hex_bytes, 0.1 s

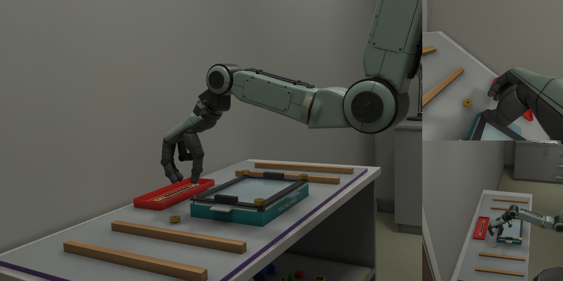R -79 252 1132, 1 100 1, -84 0 55, 33, tips 19 30 148, 31 82 150, 8 82 150, -13 49 80. Base. Camera 370, -1 15 99, 100 6 0

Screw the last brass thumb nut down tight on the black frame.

8A981E83C8027FE678B54800800800800800800800800800800800800800800800
